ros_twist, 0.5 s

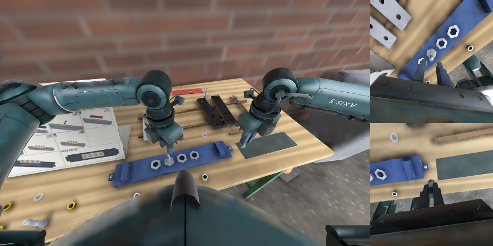R 366 -212 104, 0 0 -100, 34 -94 0, 10. L 331 59 113, 1 0 -100, -70 -71 0, 26. Base. Head 0 46. Camera 110 0 453, 70 0 -72, 0 -100 0

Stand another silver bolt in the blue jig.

right_twist: {linear: {x: -0.064, y: 0.175, z: 0.067}, angular: {x: 0.01, y: 0.01, z: 0.34}}
right_gripper: {position: 0.000}
left_twist: {linear: {x: -0.001, y: -0.001, z: 0.010}, angular: {x: 0.00, y: 0.00, z: 0.00}}
left_gripper: {position: 0.026}
cmd_vel: {linear: {x: 0.000, y: 0.000}, angular: {z: 0.000}}
head: {pan: 0.00, tilt: 0.00}
